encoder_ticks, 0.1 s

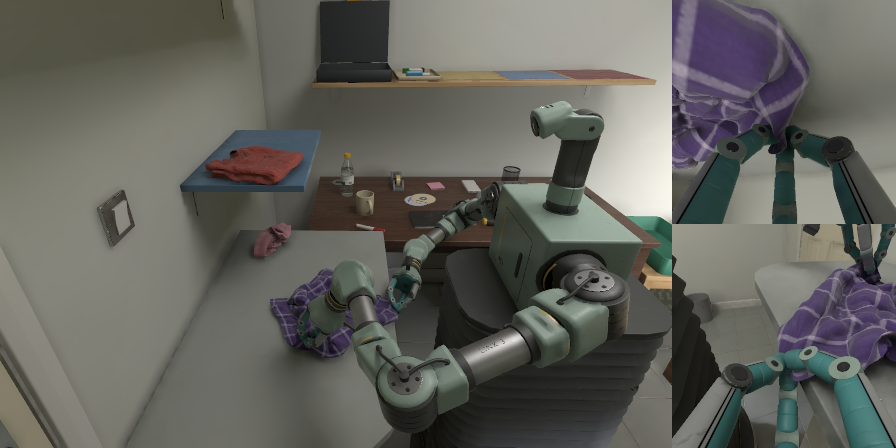R joints -2 59 -32 126 -75 29 -142, 336 -117 779, 31 92 -24, 80 -39 -45, 0, tips 0 -1 147, 8 3 143, -6 9 147. L joints 75 26 -80 105 -159 100 152, 578 54 827, 48 -13 -87, -20 95 -25, 0, tips 0 7 148, 8 -5 148, -6 -2 149. Torso joints 263. Base. Camera 459 767 1543, 5 -88 -48, -100 -5 -2
2024,2717,1679,3486,1195,2384,435,0,0,-1,147,8,3,143,-6,9,147,2906,2341,1141,3242,240,3182,3774,0,0,7,148,8,-5,148,-6,-2,149,263,0,0,2048

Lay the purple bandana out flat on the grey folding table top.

2019,2728,1680,3501,1191,2373,449,28,0,23,129,-14,-8,126,22,-13,121,2906,2341,1141,3242,240,3182,3774,7,0,-7,140,-11,7,136,13,7,136,263,0,0,2048
